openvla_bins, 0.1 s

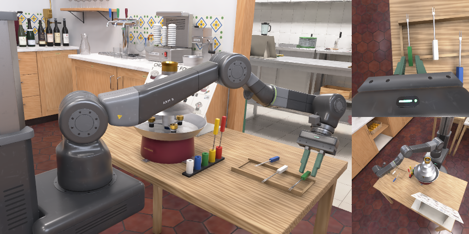R 413 169 985, -37 92 -13, -75 -21 63, 25. Base. Camera 1219, 3 -96 -29

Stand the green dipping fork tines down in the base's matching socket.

128 128 128 128 128 128 1 128 128 128
